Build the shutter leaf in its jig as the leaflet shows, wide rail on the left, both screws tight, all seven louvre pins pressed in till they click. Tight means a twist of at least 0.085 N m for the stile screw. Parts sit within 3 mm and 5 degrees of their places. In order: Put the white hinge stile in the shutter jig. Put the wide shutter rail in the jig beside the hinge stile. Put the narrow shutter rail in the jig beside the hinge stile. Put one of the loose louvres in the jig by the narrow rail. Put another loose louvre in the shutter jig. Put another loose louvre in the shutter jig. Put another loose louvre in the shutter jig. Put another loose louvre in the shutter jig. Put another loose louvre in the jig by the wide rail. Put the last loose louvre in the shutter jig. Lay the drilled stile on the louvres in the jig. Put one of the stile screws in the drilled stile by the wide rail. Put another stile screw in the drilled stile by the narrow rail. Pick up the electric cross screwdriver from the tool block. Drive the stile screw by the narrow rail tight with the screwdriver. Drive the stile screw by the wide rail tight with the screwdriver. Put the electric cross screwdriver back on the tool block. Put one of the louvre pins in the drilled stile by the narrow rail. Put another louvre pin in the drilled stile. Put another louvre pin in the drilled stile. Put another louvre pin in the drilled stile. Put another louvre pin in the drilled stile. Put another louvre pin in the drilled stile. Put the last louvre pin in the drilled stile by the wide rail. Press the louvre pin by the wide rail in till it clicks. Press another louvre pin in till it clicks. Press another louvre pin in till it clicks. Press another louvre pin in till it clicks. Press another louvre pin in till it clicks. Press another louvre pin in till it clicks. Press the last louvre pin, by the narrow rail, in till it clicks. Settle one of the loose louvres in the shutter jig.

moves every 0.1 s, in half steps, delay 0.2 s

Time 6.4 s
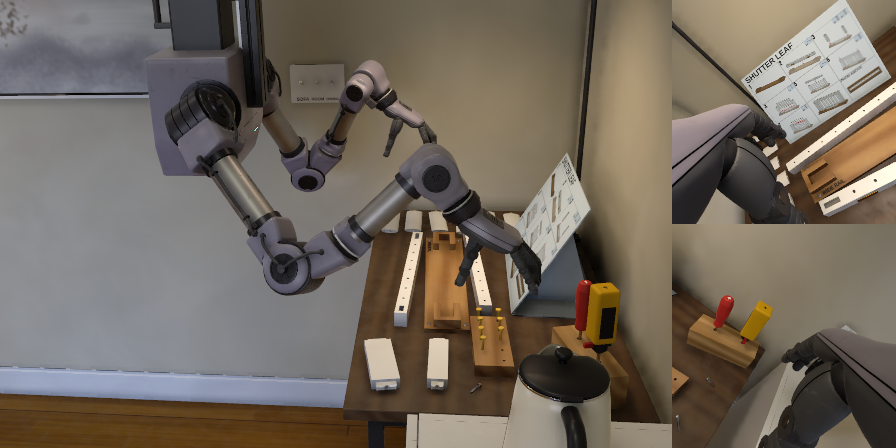C523 R565648534500600500599500488096t515488623i526605624m505606625r484606622l460602603e480649554 L546648723500600500401500512096t515512623i526395624m505394625r484394622l460398603e478665744

hold
R489508509498500502500
R472518525494500505500
R454530543492500505500
R441540554492500505500
R432546561493500507500
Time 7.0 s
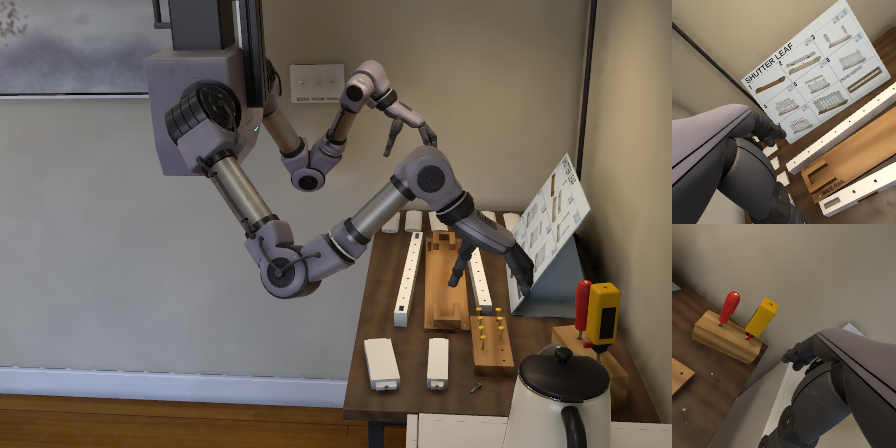C523 R561650537498600497599501488096t515488623i526605624m505606625r484606622l460602603e478651555 L546648723500600500401500512096t515512623i526395624m505394625r484394622l460398603e478665744

R424550566493502509500
R420550568495502509500
R416552569499500506500
R416554567501498506500
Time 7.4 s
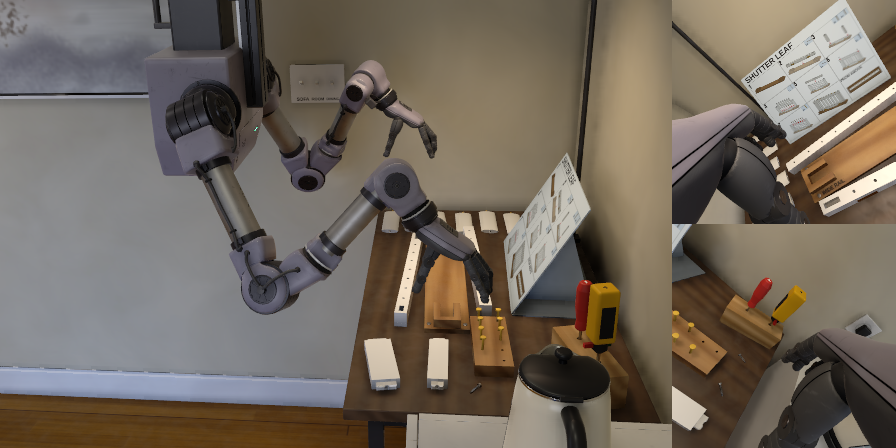C523 R546660550494599492599505487096t515488623i526605624m505606625r484606622l460602603e467663563 L546648723500600500401500512096t515512623i526395624m505394625r484394622l460398603e478665744

R416552563503498508500
R420548562505500508500
R425544556507500505500
R436536547507500505500
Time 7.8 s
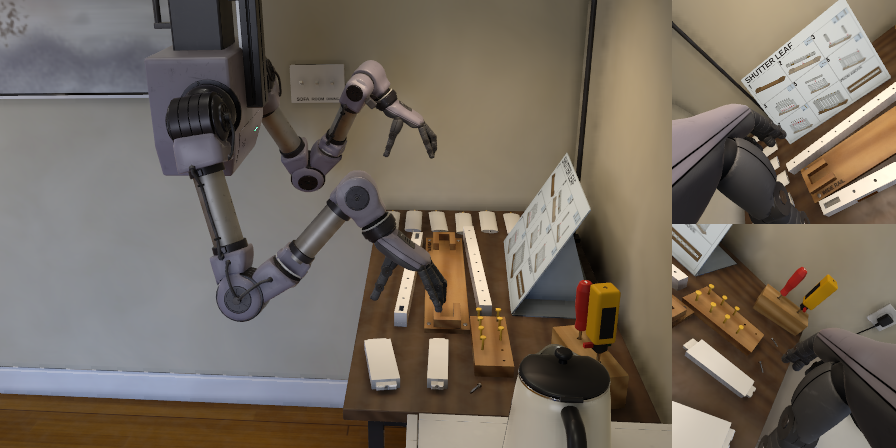C523 R528671564490599492599509488096t515488623i526605624m505606625r484606622l460602603e452673578 L546648723500600500401500512096t515512623i526395624m505394625r484394622l460398603e478665744

R443530538507500505500
R464518526
R485508512
hold
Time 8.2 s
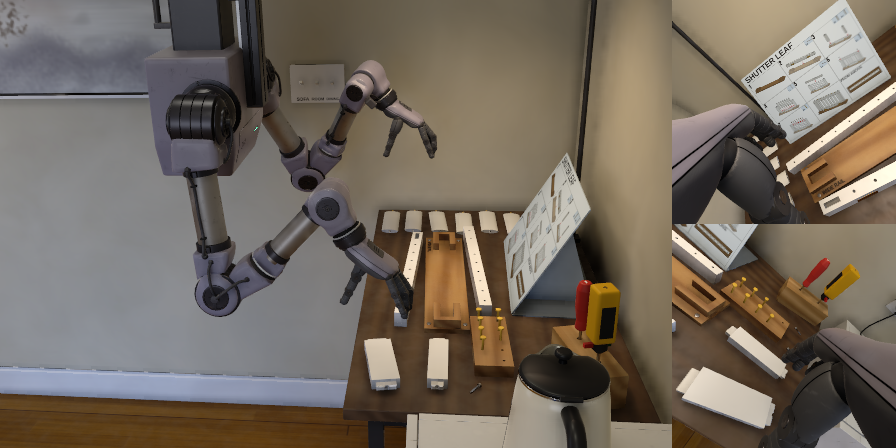C523 R515678574487599496599512488096t515488623i526605624m505606625r484606622l460602603e438678593 L546648723500600500401500512096t515512623i526395624m505394625r484394622l460398603e478665744

hold
hold
B496498498
B487495494
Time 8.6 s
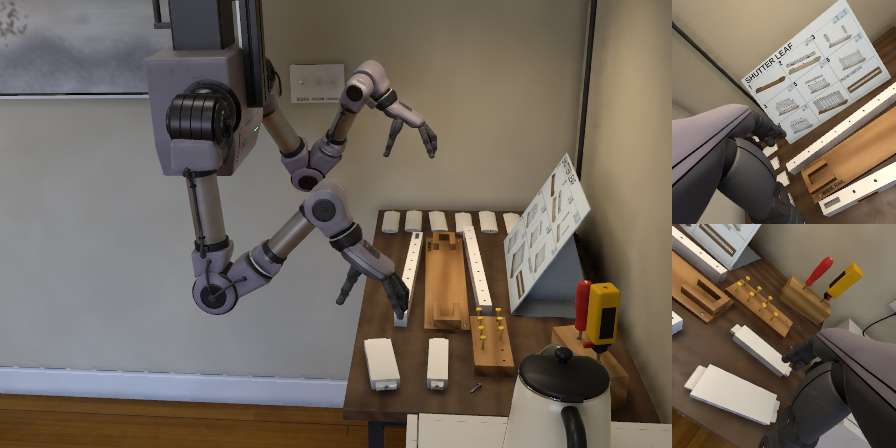C523 R514679574487599496599512488096t515488623i526605624m505606625r484606622l460602603e437678596 L546648723500600500401500512096t515512623i526395624m505394625r484394622l460398603e478665744

B474489489
B461484484
B451480480
B445478476
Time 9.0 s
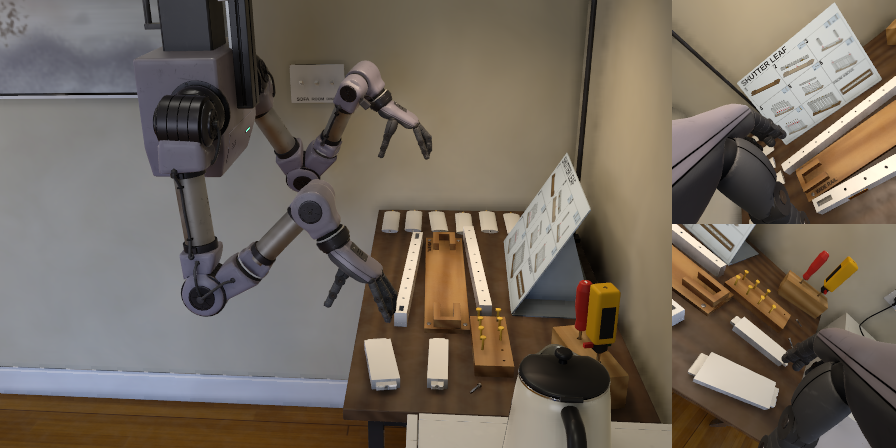C523 R505679571487599497598512486096t515488623i526605624m505606625r484606622l460602603e430678594 L540647718500600500401500514096t515512623i526395624m505394625r484394622l460398603e474665742

B442477475
B442477475
B446478477
B454482480
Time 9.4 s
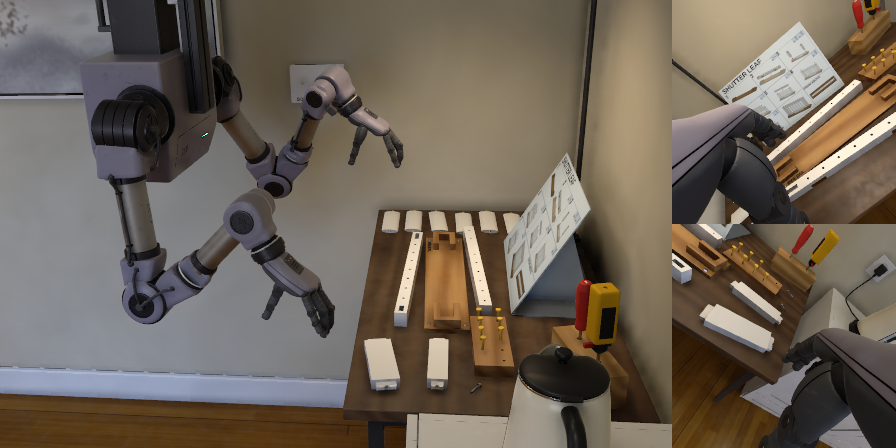C523 R474679559487599498597512479096t515488623i526605624m505606625r484606622l460602603e403678588 L519648704500600500402500521096t515512623i526395624m505394625r484394622l460398603e457665733

B463485484
B476490489
B489495495
hold
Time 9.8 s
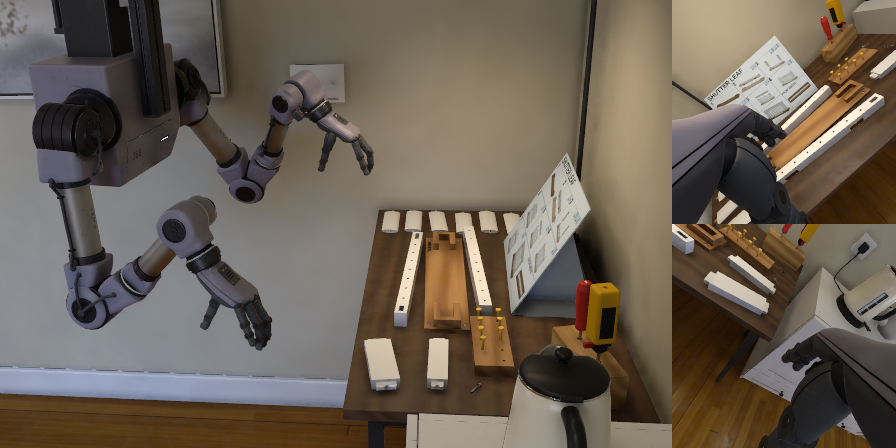C523 R448679552487599499596513474096t515488623i526605624m505606625r484606622l460602603e377678584 L502648694500600500404500526096t515512623i526395624m505394625r484394622l460398603e440665725

hold
hold
hold
hold
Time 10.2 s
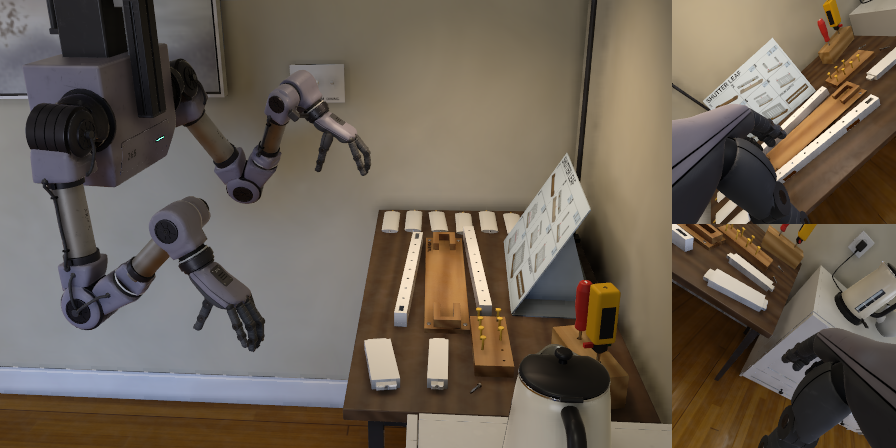C523 R447679551487599499596512473096t515488623i526605624m505606625r484606622l460602603e374678584 L501648693500600500404500527096t515512623i526395624m505394625r484394622l460398603e437665725

hold
L518522494498500502500t500498501i500502501m500503500r500503500l500502501
L537544488494498503500t500494501i499506501m500506500r501506500l501504502
L552562481492498503500t500491501i499509501m500509500r501509500l501506503
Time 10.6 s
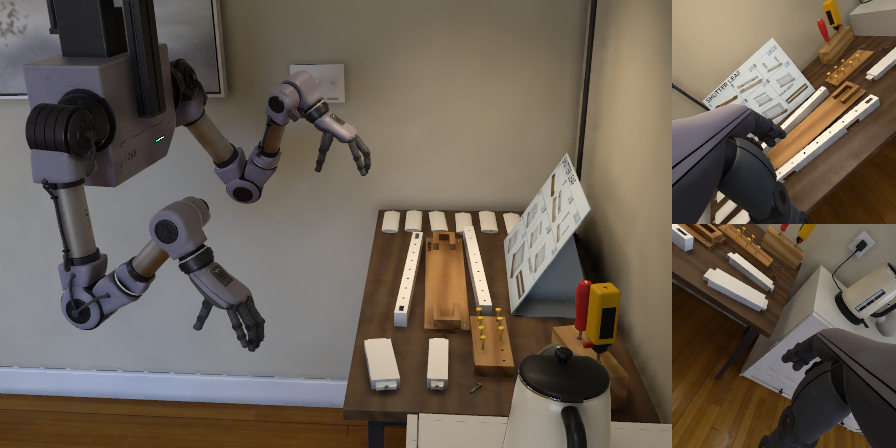C523 R447679551487599499596512473096t515488623i526605624m505606625r484606622l460602603e374678584 L501648693500600500404500527096t515512623i526395624m505394625r484394622l460398603e437665725

L562572478494496503500t500490501i499510500m500510500r501510500l501506503
L570584473496494502500t500490500i499510500m500511500r501511500l501506503
L575592468498494500500t500489500i499510500m500511500r501511500l501507503
L577596466500494500500t500489500i499510500m500511500r501511500l502508502
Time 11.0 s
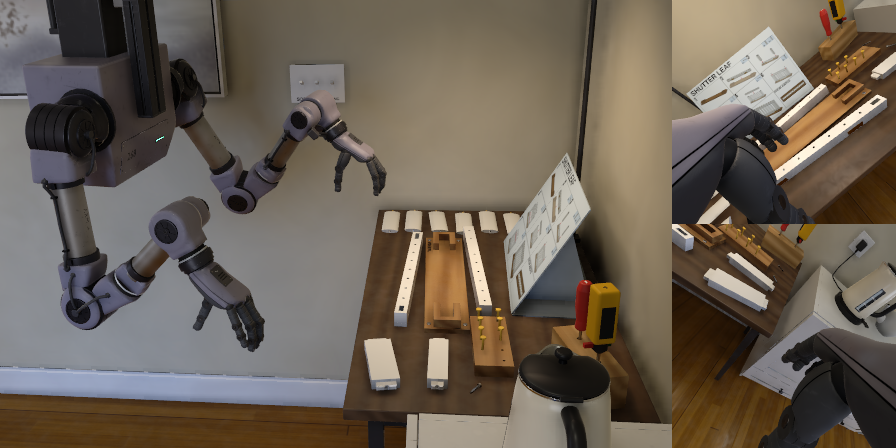C523 R447679551487599498596512473096t515488623i526605624m505606625r484606622l460602603e374678584 L513662689497600495403498525081t515501625i525406626m505405625r485405622l462405607e435669715

L577596466502494498500t500489500i499510500m500511500r501510500l502509501
L573588467504494496500t500489500i499511500m500511500r501510500l502510500
L567584469506496495500t500501500i500501500m500501500r500505500l502508500
L556568472506498495500t500488498i500507499m500503499r500505500l502507500
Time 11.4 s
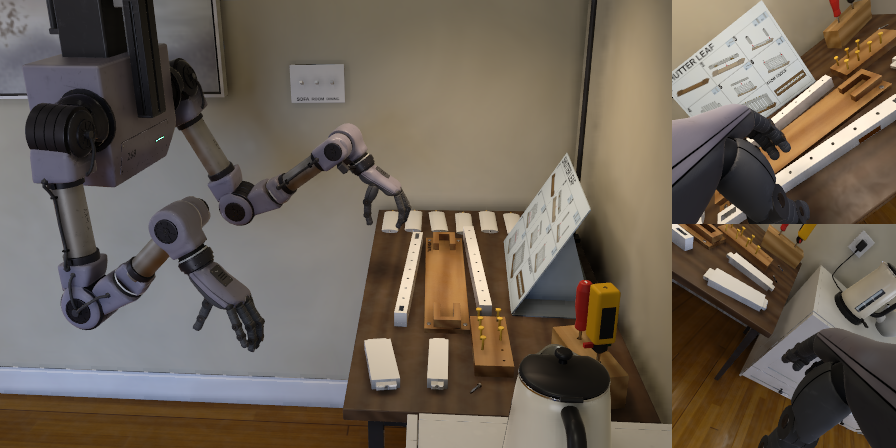C523 R447679551487599498596512473096t515488623i526605624m505606625r484606622l460602603e374678584 L529682682497600495402498521055t515488625i524419626m505419625r486419622l464416609e436671700

L544556478506498495500t500501500i500502500m500502500r500501500l500502500
L531538485506498495500t500497500i500504500m500505500r500503500l501503500
L519526490t500495500i500503500m500501500
L512514495t502476495i499512498m500505499
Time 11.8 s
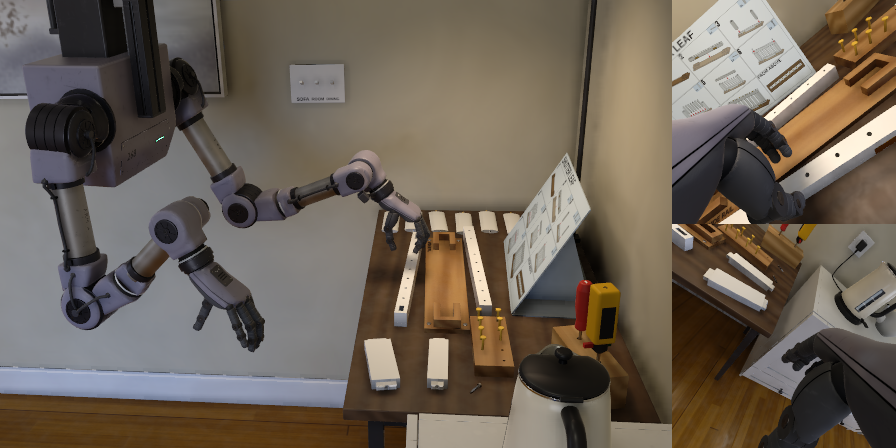C523 R447679551487599498596512473096t515488623i526605624m505606625r484606622l460602603e374678584 L540696677498600499402499519043t515482624i523425625m505423625r487424622l466423609e440669691

L508508497t500499500i500500499m500501500
Li500497501
L502500500i501494501
hold
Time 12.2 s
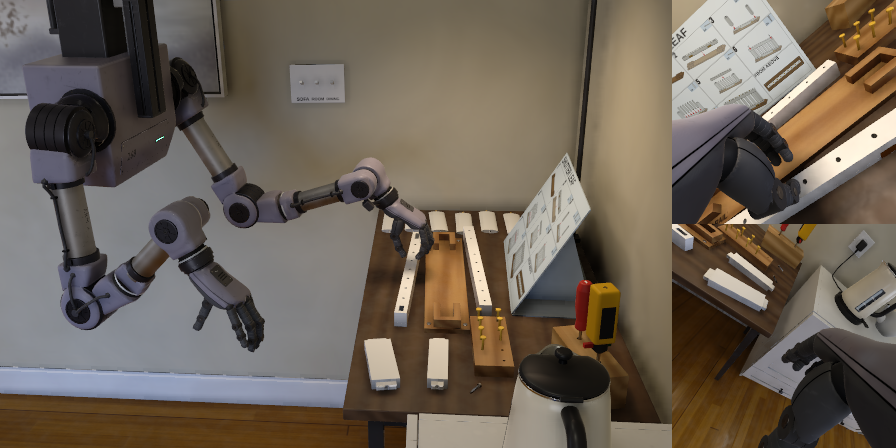C523 R447679551487599498596512473096t515488623i526605624m505606625r484606622l460602603e374678584 L542698676499600500402499519029t516472623i523430624m505426625r487425622l466425609e441668689

hold
hold
L500514500
L500528500
L498536500502498500500
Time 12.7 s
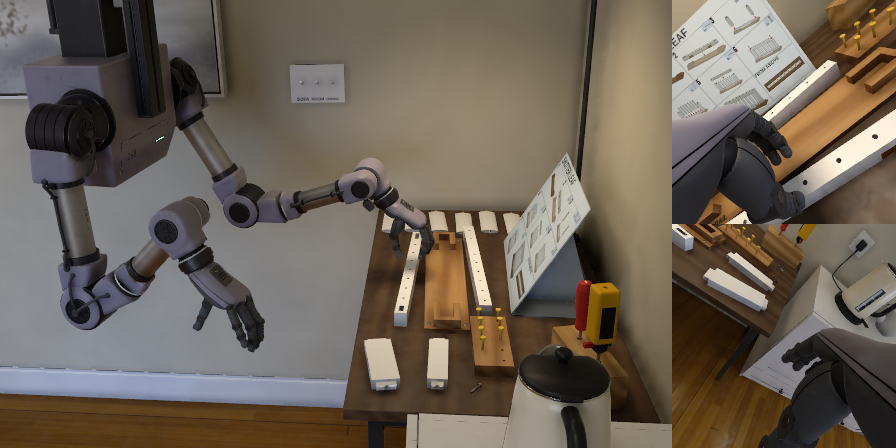C523 R447679551487599498596512473096t515488623i526605624m505606625r484606622l460602603e374678584 L542699676500600500402500519040t515480624i523426625m505426625r487425622l466425609e441668689

L500538502
L500536500
L500530500
L500522500500500498500
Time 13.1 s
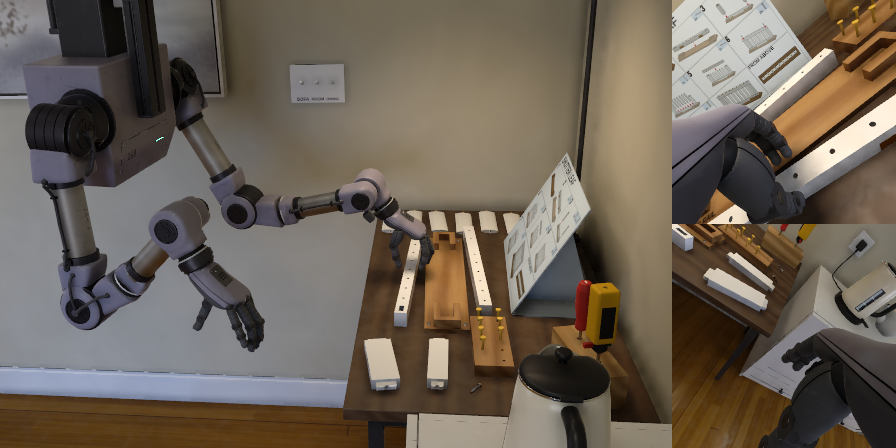C523 R447679551487599498596512473096t515488623i526605624m505606625r484606622l460602603e374678584 L542706676500600501402500518040t515480624i523426625m505426625r487425622l466425609e440669689

L500516500
L500510500
hold
hold
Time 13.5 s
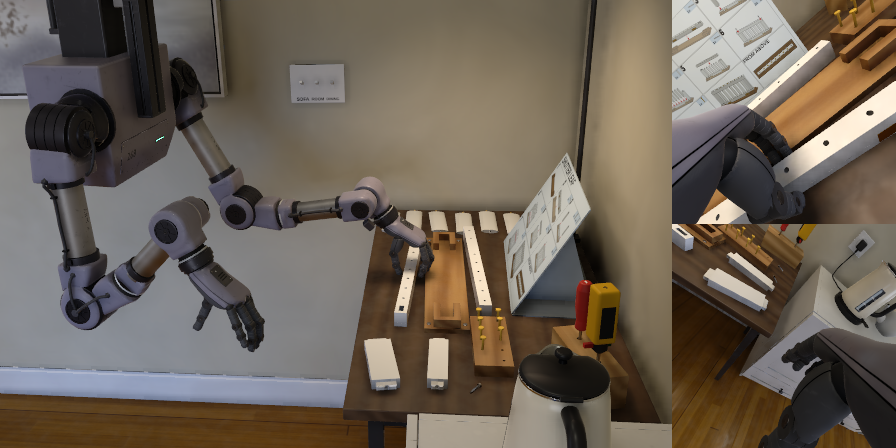C523 R447679551487599498596512473096t515488623i526605624m505606625r484606622l460602603e374678584 L542711676500600501402500518040t515480624i523426625m505426625r487425622l466425609e439669689

hold
Lt500496500i500503500m500503500r500504500l501504500
Lt500494500i500505500m500505500r500505500l501505500
Lr500505500l501505500
Lt500496500i500505500m500505500r500505500l501505500
Lt500496500i500505500m500505500r500505500l501505500
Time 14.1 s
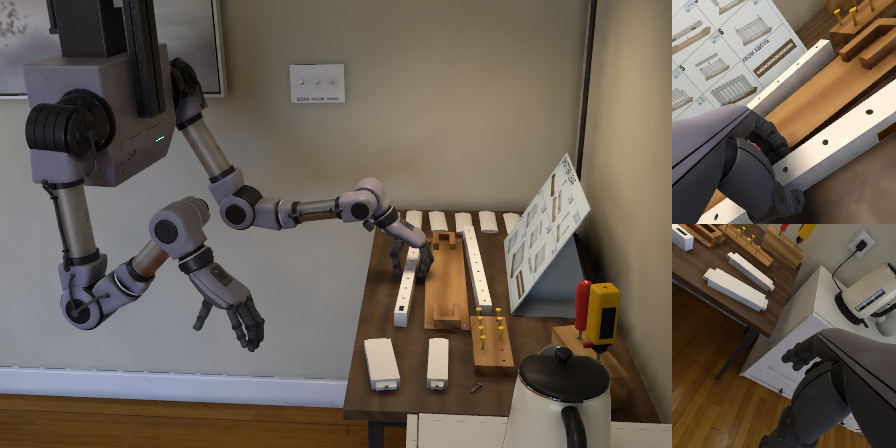C523 R447679551487599499596512473096t515488623i526605624m505606625r484606622l460602603e374678584 L542711676500600500402500518034t515477624i523429625m505428625r487429622l467428609e439670689

Lt500496500i500505500r500505500l501505500
Lt500501500i500501500m500505500r500503500l501505500
Lt501483495i499508498m500504499r500503499
Lt504465486i499516494m500507497r500505498
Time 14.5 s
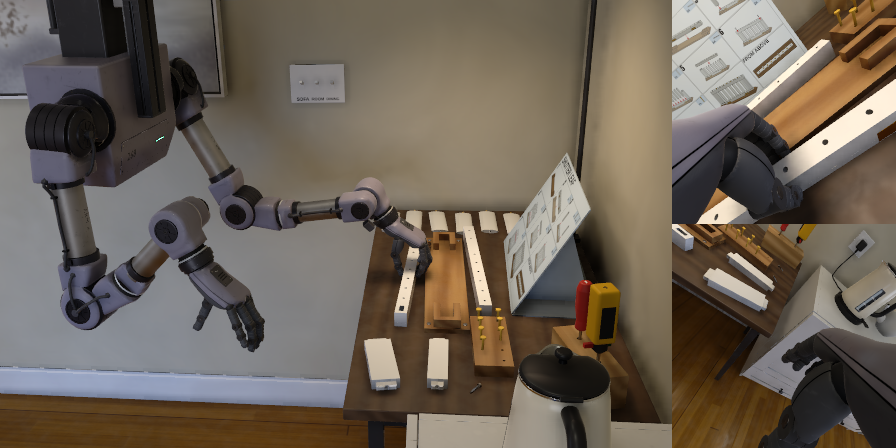C523 R447679551487599498596512473096t515488623i526605624m505606625r484606622l460602603e374678584 L543711676501600500402500518026t515474625i522434626m505433625r488434622l468434609e439670689

Lt506453475i498523490m500511494r500506498l500502500
L500492500t506455477m500511495l500503499
L500478500t506455476i498524490m500512495l500504499
L502464500t506456477i498526490m500513495l500503499
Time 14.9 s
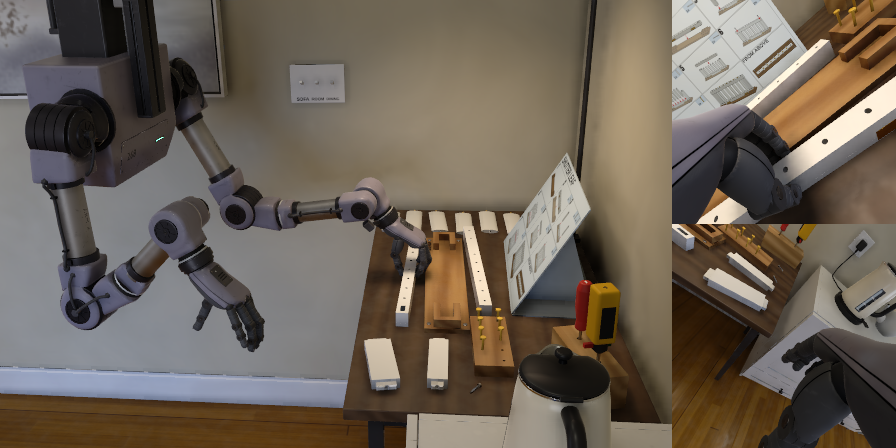C523 R447679551487599498596513473096t515488623i526605624m505606625r484606622l460602603e374678584 L542711676500600501402500518022t515472624i522435625m505435625r488435622l468436609e439670689

L502454500l500502500
L502448500t505456477r500506498l499501500
L500450500
L500464500i498527489l500501500
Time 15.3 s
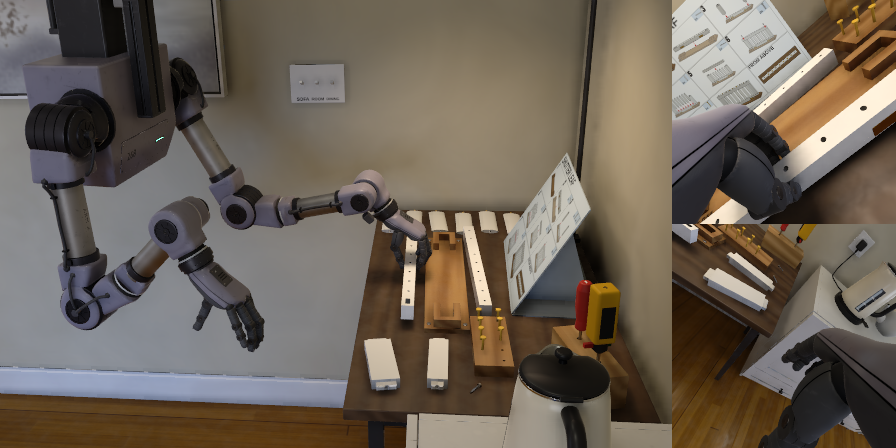C523 R447679551487599499596512473096t515488623i526605624m505606625r484606622l460602603e374678584 L542705676501600500402500518022t516471624i522434625m505435625r488435622l469439609e439669689

L500482500
hold
hold
hold
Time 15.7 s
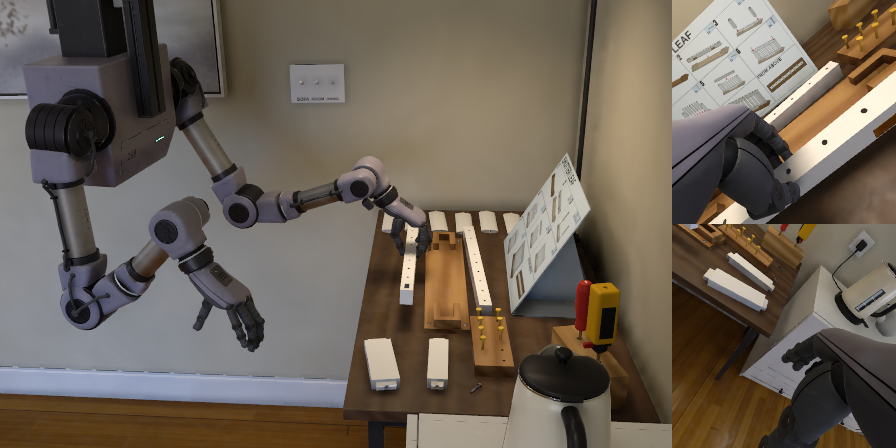C523 R447679551487599498596512473096t515488623i526605624m505606625r484606622l460602603e374678584 L542697676501600500402501518022t514471624i522434625m505434625r488435622l469439609e441668688

hold
hold
L502498502
hold
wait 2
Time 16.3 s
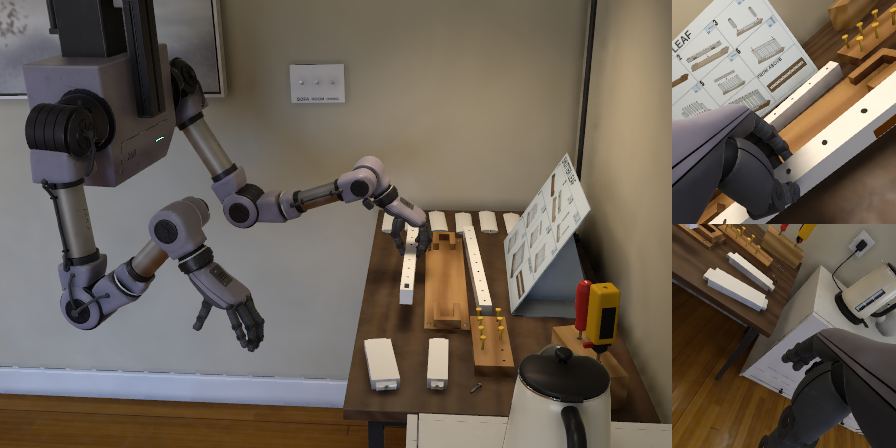C523 R447679551487599498596513473096t515488623i526605624m505606625r484606622l460602603e374678584 L543697676500600500402500518022t514471624i522434625m505434625r488435622l469440609e441668688

L526488495504498498500t508456477l500501500
L556476492508498497500
L581466486506498497500
L587470483504498496500
L573496485
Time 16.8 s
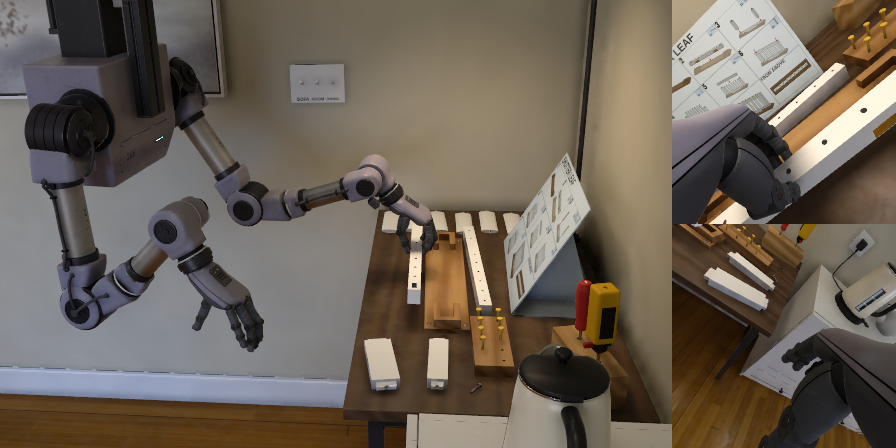C523 R447679551487599498596513473096t515488623i526605624m505606625r484606622l460602603e374678584 L548695675501600503401501517022t515471624i522434625m505435625r488435622l469440609e446665686

L549524489500500500500
L522534496
L508530499
L500520500
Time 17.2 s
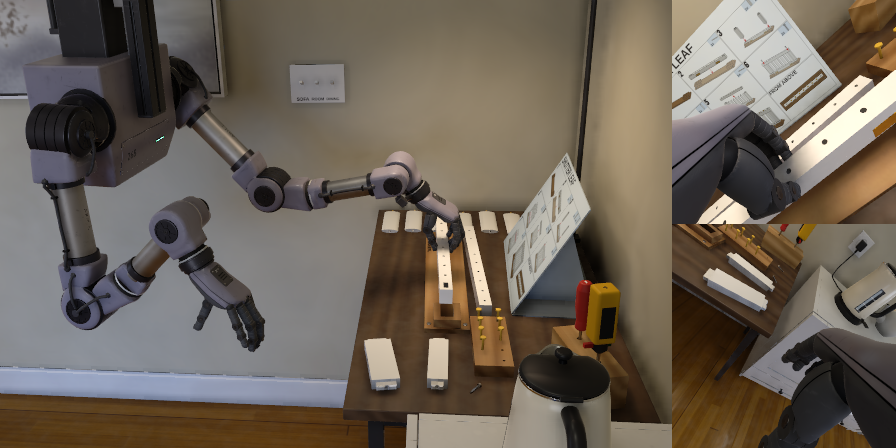C523 R447679551487599498596512473096t515488623i526605624m505606625r484606622l460602603e374678584 L563694672502600504401501516022t515471624i522434625m505435625r488435621l469440609e458656683

L500512500
L500506500
hold
hold
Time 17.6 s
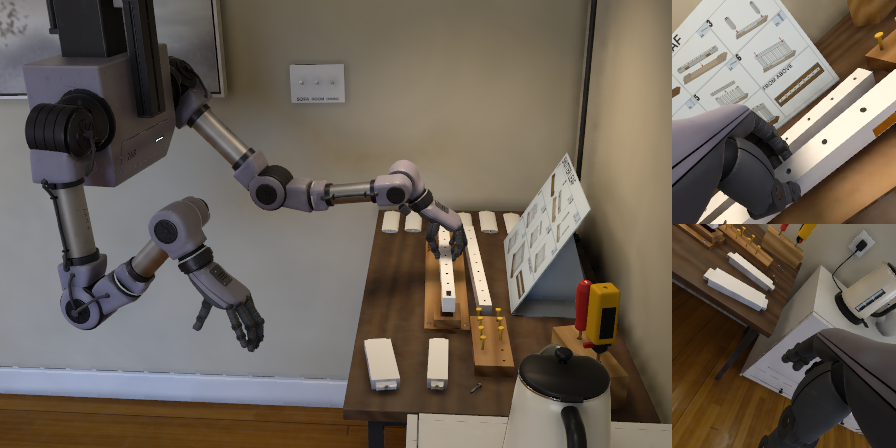C523 R447679551487599498596513473096t515488623i526605624m505606625r484606622l460602603e374678584 L564699672502600504401501516022t515471624i522434625m505435625r488435621l469440609e459655682

hold
L502498500502500500500
L502498502502502500500
L502500502
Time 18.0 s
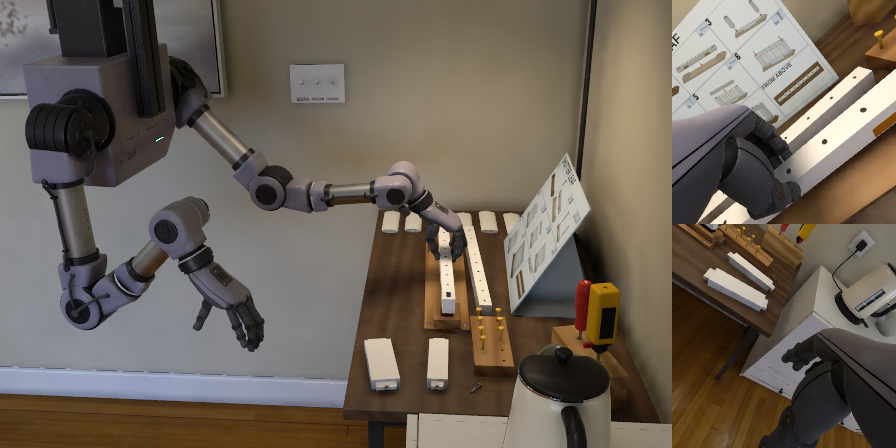C523 R447679551487599498596513473096t515488623i526605624m505606625r484606622l460602603e374678584 L564699672502600504401502516022t515471624i522434625m505435625r488435621l469440609e459655682

L500502502500502500500
L500504500
hold
hold
